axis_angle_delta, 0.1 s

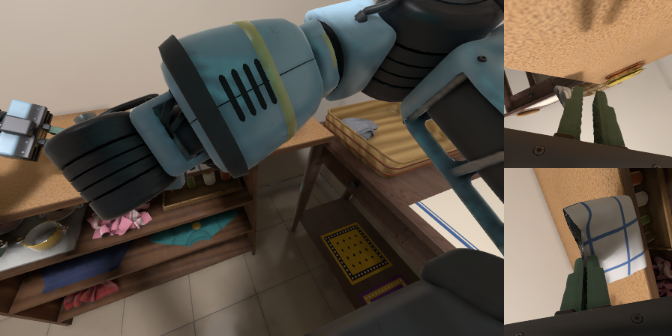R 549 14 971, 84 -14 -52, -51 9 -85, 2. L 679 224 927, -3 -87 -50, 78 -34 53, 13. Base. Head -19 45. Camera 227 -26 1192, 67 -23 -70, -32 -95 0

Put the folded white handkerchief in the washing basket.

right position: -0.1 -0.7 0.6; rotation: 0.03 0.58 -0.81 1.9; gripper: 0.1
left position: 0.0 0.0 0.0
base: 0.0 0.0 0.0
head: 0.1 0.0
